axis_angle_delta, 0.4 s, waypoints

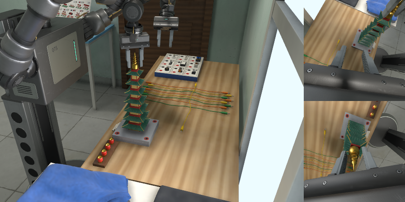R 447 8 343, 0 0 -100, -85 -53 0, 38. L 520 198 373, 12 -62 -78, -98 -19 0, 41. Base. Camera 803 -933 762, -25 82 -51, 96 29 1

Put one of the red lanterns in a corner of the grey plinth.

right position: 0.0 0.0 0.0; rotation: 0.00 0.00 1.00 46.3
left position: 0.0 0.0 0.0
base: 0.0 0.0 0.0
